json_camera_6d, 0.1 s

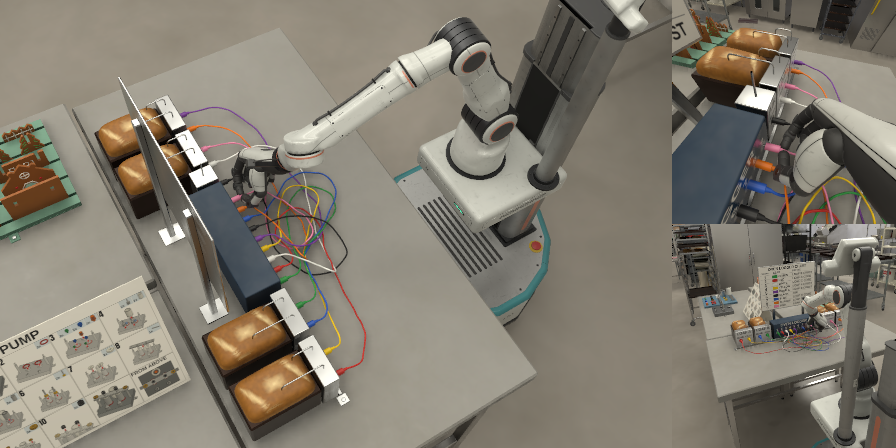R -236 -62 1815, -34 75 57, -45 -66 60, 0, tips 24 54 154, 28 75 156, 9 63 92, -14 59 81, -31 58 74. Base. Camera 1583, 4 -51 -86
{"arm": {"position": [-0.236, -0.062, 1.815], "rotation": [-0.824, 0.053, -0.564, -0.454, -0.658, 0.601], "gripper": 0.000, "thumb": [0.024, 0.054, 0.154], "index": [0.028, 0.075, 0.156], "middle": [0.009, 0.063, 0.092], "ring": [-0.014, 0.059, 0.081], "little": [-0.031, 0.058, 0.074]}, "base": [0.000, 0.000, 0.000]}

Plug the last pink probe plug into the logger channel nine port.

{"arm": {"position": [-0.236, -0.061, 1.814], "rotation": [-0.820, 0.063, -0.569, -0.463, -0.656, 0.596], "gripper": 0.007, "thumb": [0.024, 0.045, 0.155], "index": [0.025, 0.088, 0.156], "middle": [0.009, 0.063, 0.101], "ring": [-0.015, 0.058, 0.089], "little": [-0.030, 0.056, 0.081]}, "base": [0.000, 0.000, 0.000]}
